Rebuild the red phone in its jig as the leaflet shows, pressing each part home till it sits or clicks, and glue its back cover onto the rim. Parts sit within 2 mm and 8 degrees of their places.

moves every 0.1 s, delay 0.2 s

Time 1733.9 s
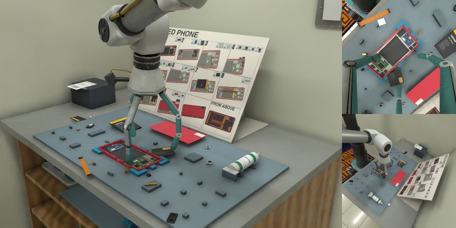C520 R487595447495599509547495588124t500432700i559534700m441535699e514485359

Rt500501500
Rt500500499
R499506498t500500501
R499501498503503498500t500500501
R500497497503505497500
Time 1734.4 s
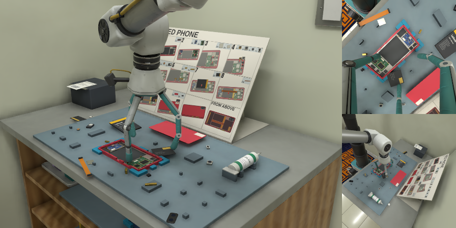C520 R487595447495599509547495588124t500432699i559534700m441535699e514485359

R500496497
hold
R499498499502501499500
R499500500
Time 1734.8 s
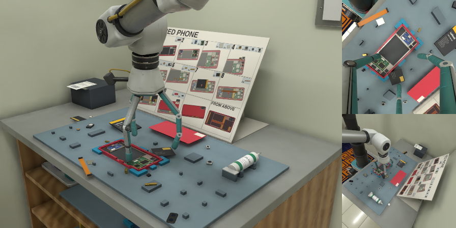C520 R487594446497599511551492586124t500432700i559534700m441535699e514486358

R499505500
R498509500500500501500
R497510501499498501500
R496510501500496500500e500500508
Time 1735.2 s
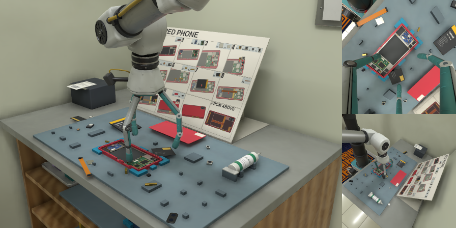C520 R487594446497599512551491585124t500432700i559534700m441535699e514486356

R496509501500496499500e500501507
hold
R497508499502499499500
hold
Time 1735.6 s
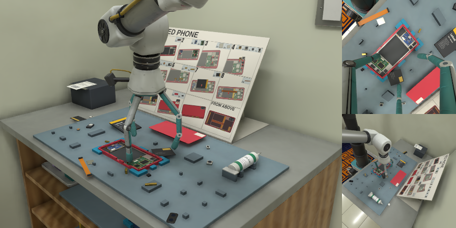C520 R487595447495599509548494588124t500431699i559534700m441535699e515485359

hold
hold
hold
hold
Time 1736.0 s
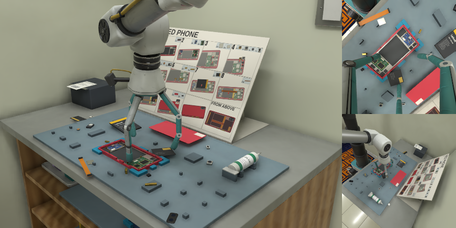C520 R487595447495599509547494588124t500432699i559534700m441535699e515485359

hold
Rt500499500
hold
hold
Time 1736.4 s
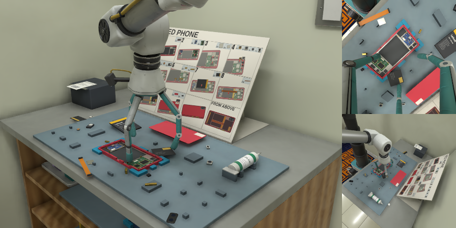C520 R487595447495599509547494588124t500432699i559534700m441535699e515485359

hold
Rt500500501
hold
hold
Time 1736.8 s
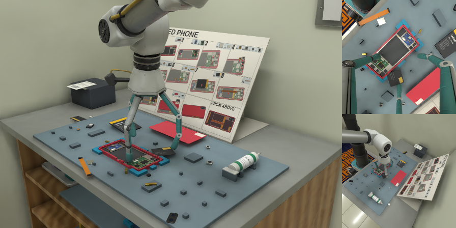C520 R487595447495599509547494588124t500431699i559534700m441535699e515485359

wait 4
R498506498t500499502
R499502498503503498500
R500497497503505497500
R499497497503505497500
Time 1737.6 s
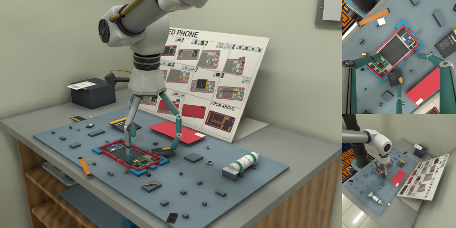C520 R487595447495599509547494588124t500432699i559534700m441535699e515485359

hold
Rt500500499
R499501499t500501499
R499505500500500500500
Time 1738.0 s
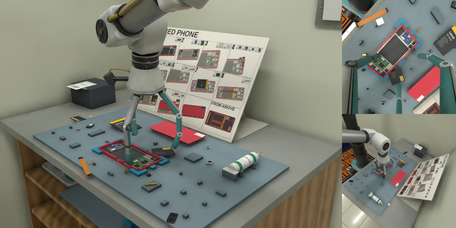C520 R487594446497599511551492586124t500431701i559534700m441535699e515485357

R499509500
R497510501499497501500
R496510501500495500500
hold
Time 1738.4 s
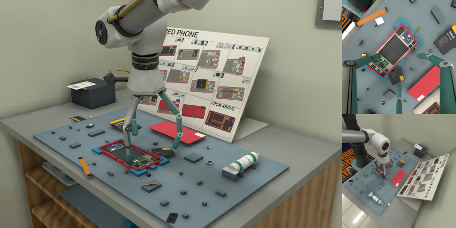C520 R487595446497599511551492585124t500431700i559534700m441535699e515485357

hold
hold
hold
hold
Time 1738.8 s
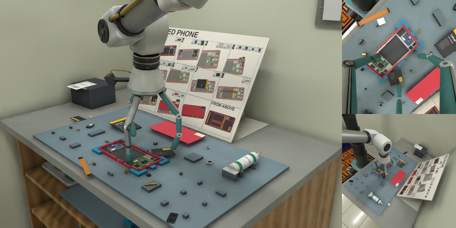C520 R487595447495599509547494588124t500431699i559534700m441535699e515485359

hold
hold
hold
hold
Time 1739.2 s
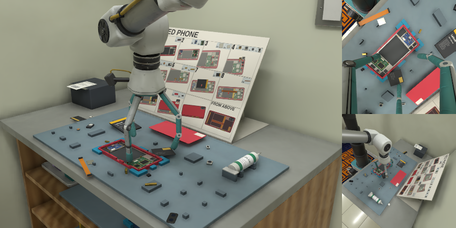C520 R487595447495599509547494588124t500432699i559534700m441535699e515485359

hold
hold
hold
hold
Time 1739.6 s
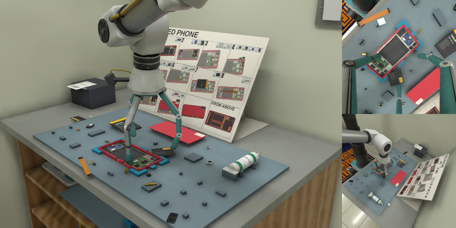C520 R487595447495599509547494588124t500432699i559534700m441535699e515485359

hold
hold
hold
hold
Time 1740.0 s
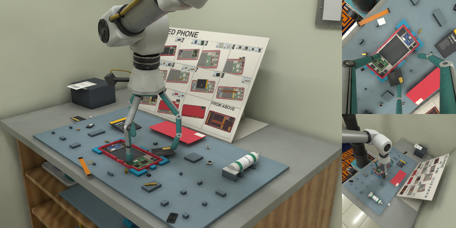C520 R487595447495599509547494588124t500432699i559534700m441535699e515485359

R498507498
R499502498503503498500
R500497497503505498500t500499501
R500496497
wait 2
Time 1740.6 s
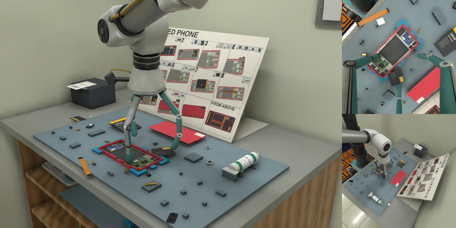C520 R487595446496599510550493586124t500431700i559534700m441535699e515485358

R498501500
R498505500t500501499
R498509500500500500500
R498509501500498500500
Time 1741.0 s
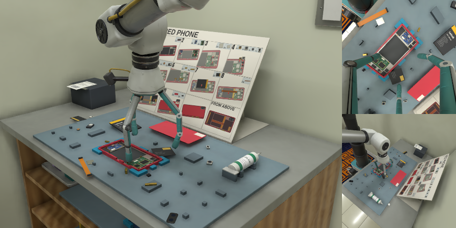C520 R487594446497599512551492586124t500431700i559534700m441535699e515485357

R497509501500496500500
R497508501
R497508500501497499500t500501501
hold
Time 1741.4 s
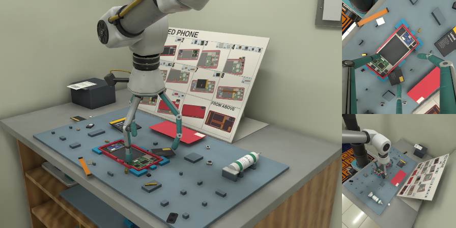C520 R487595446496599510549493587124t500431699i559534700m441535699e515486358

Rt500501502
hold
hold
Rt500501501
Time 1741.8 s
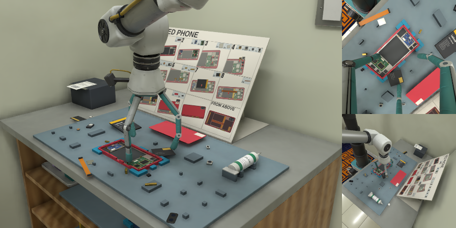C520 R487595447495599509547495588124t500431699i559534700m441535699e515486359

hold
hold
hold
hold
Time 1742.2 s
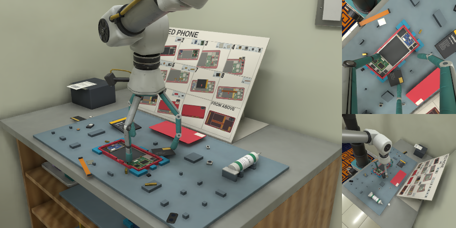C520 R487595447495599509547495588124t500431700i559534700m441535699e515486359

hold
hold
hold
hold
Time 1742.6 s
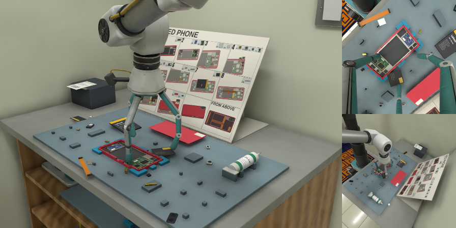C520 R487595447495599509547495588124t500431700i559534700m441535699e515486359

hold
Rt500502501
hold
R499507498503501498500
R500502498503503498500
R501497497503505497500
R500496498503505497500t500501500
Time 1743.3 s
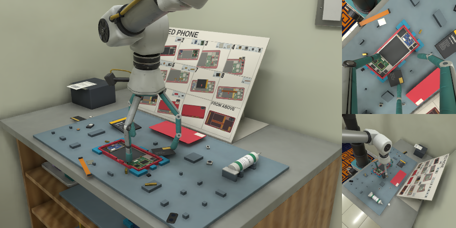C520 R487595446495599509547495588124t500432700i559534700m441535699e515485359

hold
Rt500499500
R499501500t500499500
R499505500501500500500
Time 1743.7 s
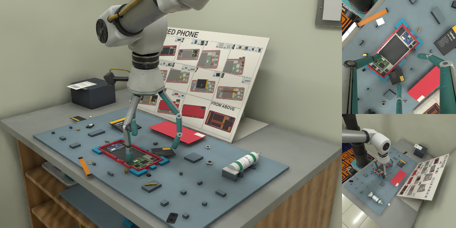C520 R487594446497599511551492586123t500433700i559534700m441535699e515486357

R499509500e500499505
R498509500500497501500e499501508
R497510501500495500500e499501508
hold
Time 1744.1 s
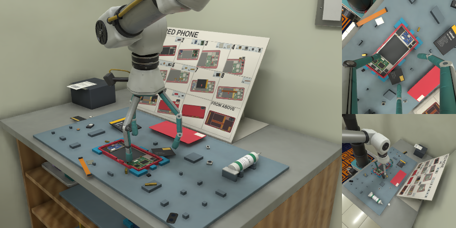C520 R487595446497599512551492585123t500432700i559534700m441535699e515486357

R497508499
hold
hold
hold
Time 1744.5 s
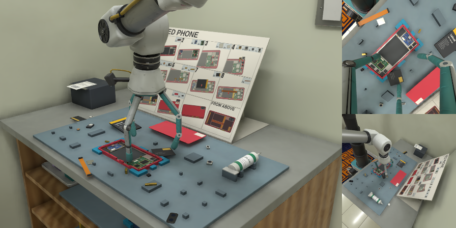C520 R487595447495599509548494588124t500432699i559534700m441535699e515485359

hold
hold
Rt500499501
hold
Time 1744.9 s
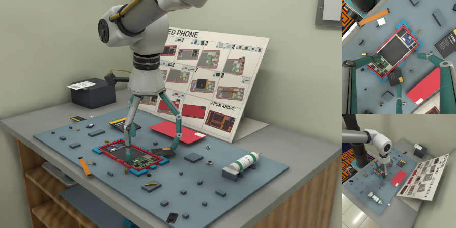C520 R487595447495599509548494588123t500432699i559534700m441535699e515485359

hold
Rt500499500
hold
hold
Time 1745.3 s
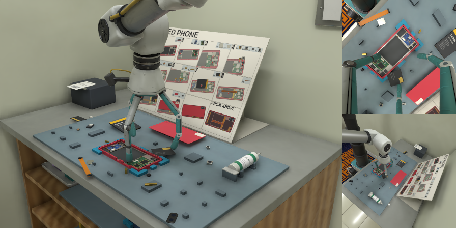C520 R487595447495599509548494588123t500432700i559534700m441535699e515485359

hold
Rt500499501
hold
hold
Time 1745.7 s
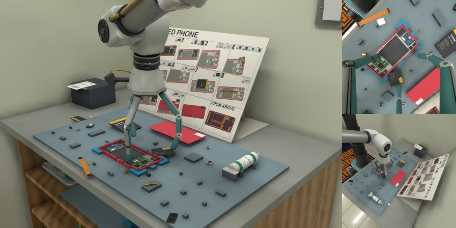C520 R487595447495599509548494588124t500432699i559534700m441535699e515485359

Rt500498501
R499502498503502498500
R500498497503504497500
R500497497503505497500
R499498497502503498500
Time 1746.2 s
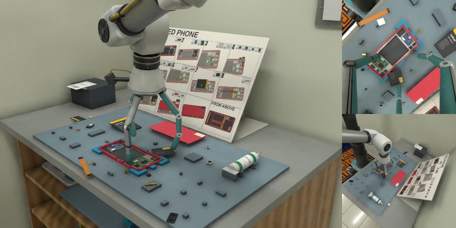C520 R487595447495599510549494587124t500432700i559534700m441535699e515485359

hold
Rt500501500
R498505500t500501499
R498509500500500501500t500501499
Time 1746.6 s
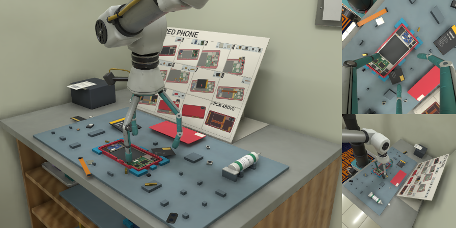C520 R487594446497599511551491585125t500430700i559534700m441535699e515485357

R497510500500497501500
R497509501500495500500
R496508501
R497508500t500501501
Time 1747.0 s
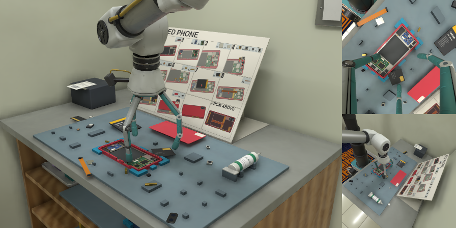C520 R487595446496599511550493586124t500431699i559534700m441535699e515485358

hold
R498507499502500499500
hold
R498507499t500501502
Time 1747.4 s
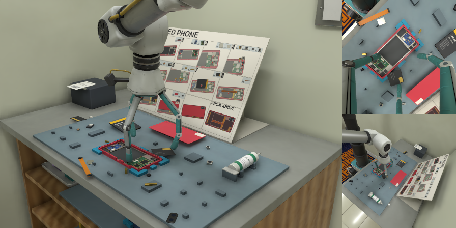C520 R487595447495599509548494588124t500431699i559534700m441535699e515485359

hold
hold
hold
hold
hold
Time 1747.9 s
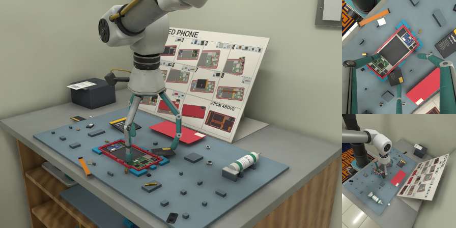C520 R487595447495599509547495588124t500432700i559534700m441535699e515485359

hold
hold
hold
hold
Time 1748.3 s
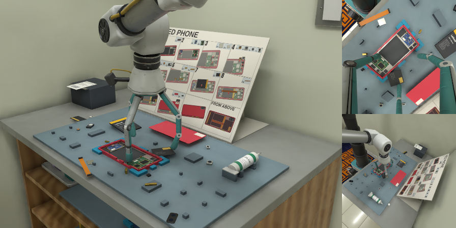C520 R487595447495599509547495588124t500432700i559534700m441535699e515485359

Rt500501500
hold
hold
hold
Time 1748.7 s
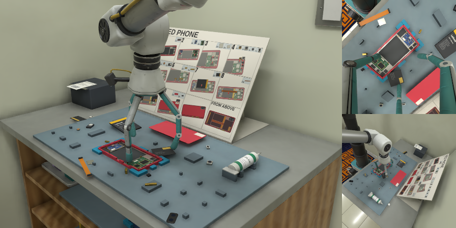C520 R487595447495599509547495588124t500432699i559534700m441535699e515485359

R499502498503503498500
R500497497503505497500
R500496497503505497500
Rt500500501
Rt500499500
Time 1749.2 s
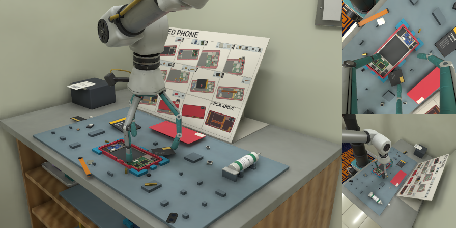C520 R487595446496599510550493586123t500432700i559534700m441535699e515485358

R499500500
R499505500
R499509500500500501500
R497510501500497501500
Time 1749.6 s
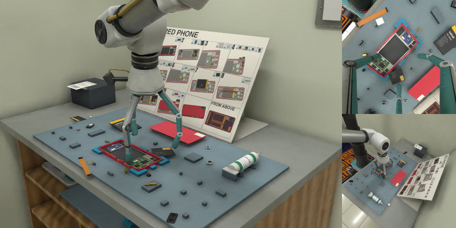C520 R487594446498599512551491585124t500432700i559534700m441535699e515485357

R496510501500495500500
R496509501
hold
hold
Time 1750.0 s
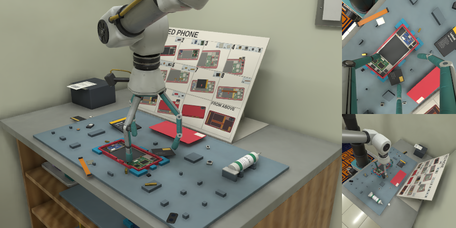C520 R487595447496599510549493587124t500431699i559534700m441535699e515485358

Rt500501501
hold
hold
hold
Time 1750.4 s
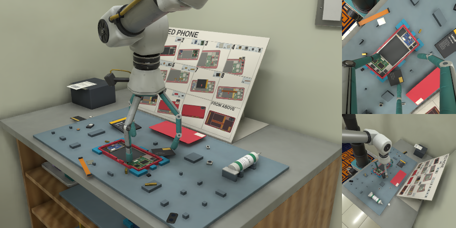C520 R487595447495599509548494588124t500431699i559534700m441535699e514485359

hold
hold
hold
hold
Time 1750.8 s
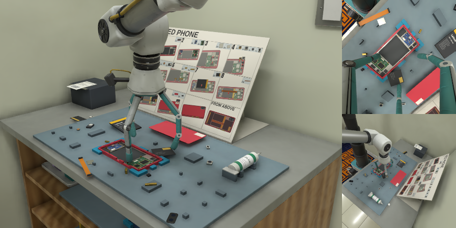C520 R487595447495599509548494588124t500432699i559534700m441535699e514485359

hold
hold
hold
hold
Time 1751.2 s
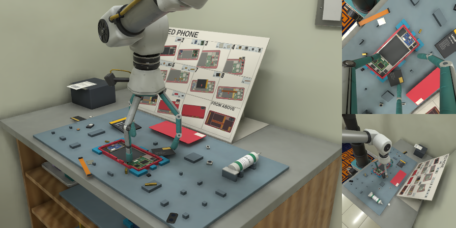C520 R487595447495599509548494588124t500432699i559534700m441535699e514485359

hold
hold
R498507498
R499502498503503498500t500501502
R500497497503505498500
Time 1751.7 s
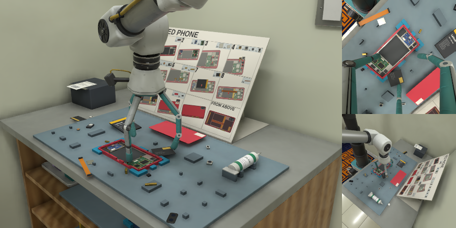C520 R487595447495599509547494588124t500432699i559534700m441535699e514485359

R500497497
R499498498503503498500
Rt500500499
hold
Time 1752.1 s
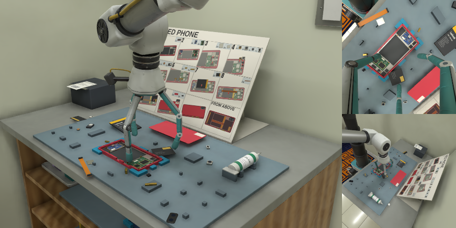C520 R487594446496599510551493586123t500432701i559534700m441535699e515485358

R499504500500500500500t500499499
R499509500
R497510501500497501500
R496510501500495500500e500501508
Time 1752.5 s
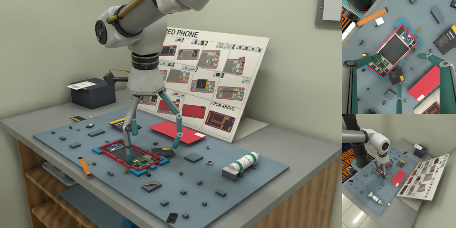C520 R487594446497599512552491585123t500432700i559534700m441535699e515486356

hold
hold
hold
hold
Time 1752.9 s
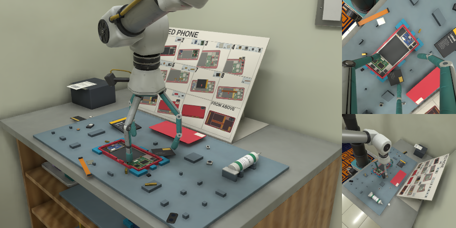C520 R487595447495599510548494588124t500431699i559534700m441535699e515485359

hold
hold
hold
hold
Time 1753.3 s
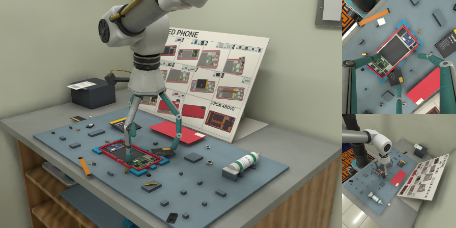C520 R487595447495599509548495588123t500432699i559534700m441535699e515485359

hold
Rt500499501
hold
hold
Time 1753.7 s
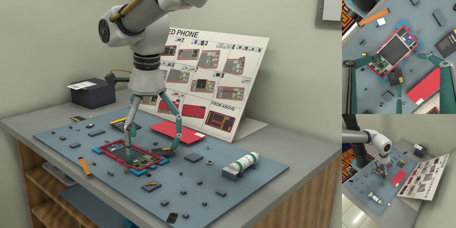C520 R487595447495599509548495588123t500432699i559534700m441535699e515485359

hold
hold
hold
hold
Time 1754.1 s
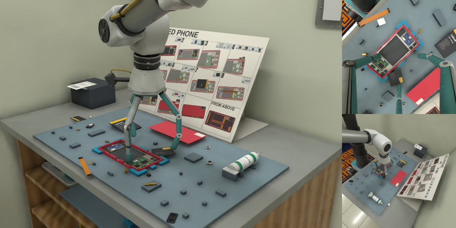C520 R487595447495599509548495588123t500432699i559534700m441535699e515485359

hold
R498507498
R499502498503502498500
R500497497503505497500t500498501
R500496497
hold
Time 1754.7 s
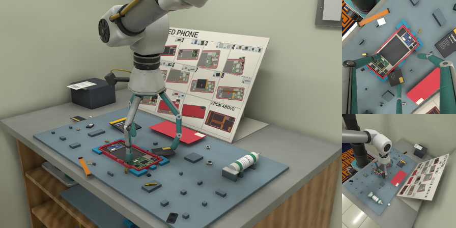C520 R487595446495599509548494587123t500432700i559534700m441535699e515485359

Rt500501500
Rt500501499
Rt500501499
hold
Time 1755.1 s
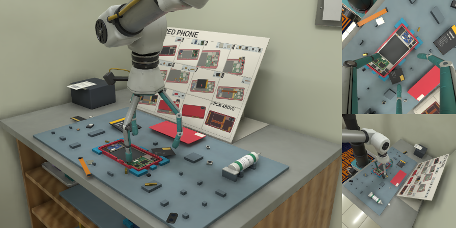C520 R488594446498599511551491585124t500431700i559534700m441535699e515485357

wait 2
R498502500
R498505500
R498509500500500501500
R498510500500498501500
R497509501500496501500
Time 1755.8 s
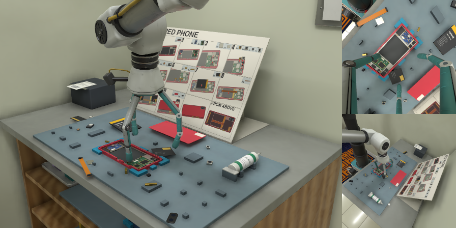C520 R487594446498599512551491585124t500431699i559534700m441535699e515485357

R496509501500496500500t500501501
R497508500501497499500
hold
hold
